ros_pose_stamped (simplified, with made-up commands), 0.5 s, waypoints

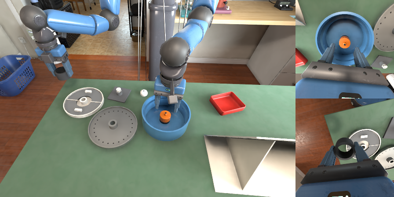R 405 -442 119, 0 0 -100, 0 100 0, 58. L 554 14 97, 0 0 -100, -19 -98 0, 60. Base. Camera 915 -42 524, -68 -3 -73, -5 100 1
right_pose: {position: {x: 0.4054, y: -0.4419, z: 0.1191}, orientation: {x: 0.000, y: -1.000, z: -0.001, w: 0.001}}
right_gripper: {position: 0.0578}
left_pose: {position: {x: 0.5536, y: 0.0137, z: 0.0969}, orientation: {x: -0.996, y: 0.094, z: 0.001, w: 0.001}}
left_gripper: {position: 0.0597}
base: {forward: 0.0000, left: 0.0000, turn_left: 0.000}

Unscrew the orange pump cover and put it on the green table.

right_pose: {position: {x: 0.4054, y: -0.4416, z: 0.1186}, orientation: {x: 0.000, y: -1.000, z: -0.002, w: 0.001}}
right_gripper: {position: 0.0498}
left_pose: {position: {x: 0.5542, y: 0.0134, z: 0.0372}, orientation: {x: -0.996, y: 0.094, z: 0.001, w: 0.001}}
